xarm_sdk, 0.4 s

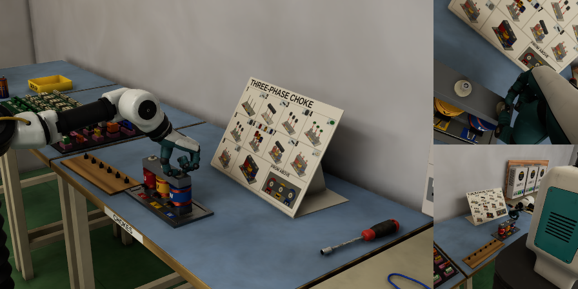R 475 -472 102, -1 -1 -100, 100 -9 -1, 3, tips 17 34 106, 18 61 108, 7 43 73, -10 40 65, -21 39 58. Base. Camera -216 -1544 663, 56 75 -35, 80 -60 -1
arm.set_servo_cartesian([474.6, -472.5, 101.5, -179.6, 0.4, 85.1])
arm.set_gripper_position(30)
arm.move_thumb(17.4, 33.7, 106.4)
arm.move_index(18.2, 60.7, 107.6)
arm.move_middle(6.6, 43.4, 72.6)
arm.move_ring(-9.7, 40.1, 64.6)
arm.move_little(-21.0, 38.9, 58.3)
base.move(0.0, 0.0, 0.0)

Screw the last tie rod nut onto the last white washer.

arm.set_servo_cartesian([477.5, -471.4, 102.2, -179.8, -0.3, 122.5])
arm.set_gripper_position(34)
arm.move_thumb(17.4, 32.9, 105.9)
arm.move_index(17.7, 60.1, 107.5)
arm.move_middle(6.6, 43.4, 74.2)
arm.move_ring(-9.7, 40.1, 65.6)
arm.move_little(-21.0, 38.9, 59.0)
base.move(0.1, 0.0, 0.0)
